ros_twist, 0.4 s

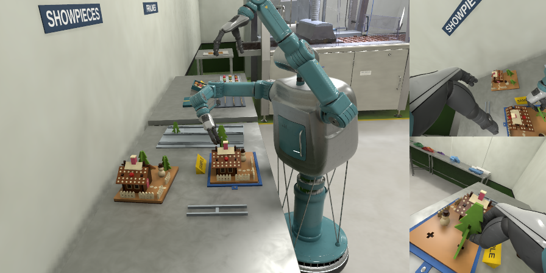R 510 -98 103, -30 22 -93, 47 88 6, 2, tips 15 38 124, 21 55 125, 4 54 126. L 496 9 525, 6 0 -100, -100 0 -6, 96, tips 15 12 123, 21 -106 124, 4 -106 125. Base. Camera 1139 1128 711, -38 -84 -39, -90 44 -6

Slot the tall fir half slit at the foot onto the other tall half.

right_twist: {linear: {x: 0.000, y: 0.000, z: -0.037}, angular: {x: 0.00, y: 0.00, z: 0.00}}
right_gripper: {position: 0.000}
right_thumb: {thumb_x: 0.000, thumb_y: 0.000, thumb_z: 0.000}
right_index: {index_x: 0.000, index_y: 0.000, index_z: 0.000}
right_middle: {middle_x: 0.000, middle_y: 0.000, middle_z: 0.000}
left_twist: {linear: {x: 0.000, y: 0.000, z: 0.000}, angular: {x: 0.00, y: 0.00, z: 0.00}}
left_gripper: {position: 0.096}
left_thumb: {thumb_x: 0.000, thumb_y: 0.000, thumb_z: 0.000}
left_index: {index_x: 0.000, index_y: 0.000, index_z: 0.000}
left_middle: {middle_x: 0.000, middle_y: 0.000, middle_z: 0.000}
cmd_vel: {linear: {x: 0.000, y: 0.000}, angular: {z: 0.000}}
